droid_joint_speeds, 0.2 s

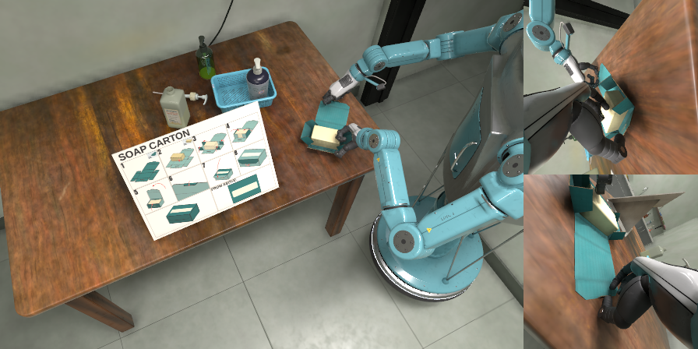R joints 35 38 -39 100 39 -51 -16, 555 -197 -1, 27 -12 -95, 65 76 9, 8, tips 18 30 107, 18 63 108, 6 44 74. L joints 40 24 -57 115 18 -65 -29, 493 31 48, 61 16 -77, -16 98 8, 36, tips 15 -11 113, 15 -81 113, 6 -44 74. Torso joints 243. Base. Camera 483 803 1083, 17 -49 -86, -95 -32 -1

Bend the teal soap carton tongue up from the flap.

[0.05, 0.10, -0.02, -0.04, 0.26, 0.05, -0.20, 1.00, 0.000, 0.000, 0.000, 0.000, 0.000, 0.000, 0.000, 0.000, 0.000, 0.00, 0.00, 0.00, 0.00, 0.00, 0.00, 0.00, 0.59, 0.000, 0.000, 0.000, 0.000, -0.008, -0.001, 0.000, 0.000, 0.000, 0.000, 0.000, 0.000, 0.00]
